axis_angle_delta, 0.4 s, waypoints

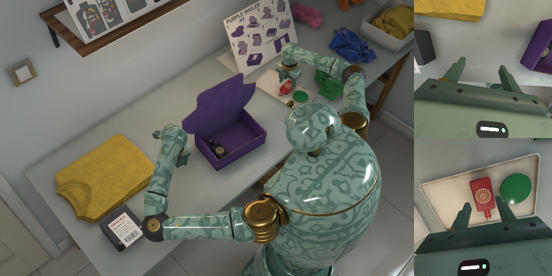R 529 -513 51, -1 -14 -99, -100 -5 1, 56. L 493 234 174, 9 -1 -100, -19 -98 0, 75. Base. Camera -155 717 1422, 42 -43 -80, -71 -71 0

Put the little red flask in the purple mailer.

right position: 0.0 0.0 -2.9; rotation: -0.51 -0.46 0.73 0.7
left position: 0.0 0.0 0.0
base: 0.0 0.0 0.0
